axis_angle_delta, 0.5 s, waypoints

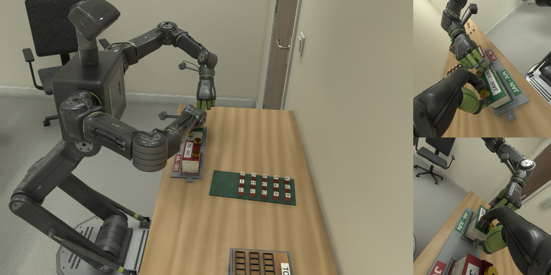R 372 25 76, 1 29 -96, 2 96 29, 34, tips 15 22 125, 24 71 125, 7 71 126, -10 41 65, -21 39 60. L 402 139 90, -1 -7 -100, -3 100 -7, 16, tips 16 -32 124, 25 -62 126, 6 -62 125, -10 -43 56, -22 -42 51. Base. Camera 469 -1238 880, -2 84 -55, 100 5 3

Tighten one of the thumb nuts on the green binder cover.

right position: -0.1 -0.1 -0.9; rotation: -0.86 0.51 0.06 1.5; gripper: 3.2; thumb: 0.0 0.0 0.0; index: 0.0 0.0 0.0; middle: 0.0 -0.1 0.1; ring: 0.0 0.0 0.0; little: 0.0 0.0 0.0
left position: 0.0 -0.1 0.0; rotation: -0.01 0.01 -1.00 57.6; gripper: 0.1; thumb: -0.1 -1.8 -0.7; index: -0.3 1.2 -0.4; middle: 0.0 0.8 -0.4; ring: 0.0 0.1 0.0; little: 0.1 0.1 0.0
base: 0.0 0.0 0.0
